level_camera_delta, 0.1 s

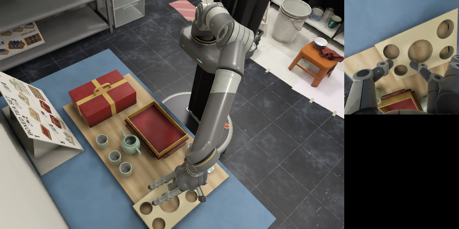R 125 1012 379, -8 100 -2, -96 -9 -27, 42, tips 0 -34 176, 30 123 158, 0 32 178, -30 123 158. Camera 1909, 6 81 58, 100 -8 0

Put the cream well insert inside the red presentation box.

R499506487499500500500t500500500i500501499m500500500r500501499
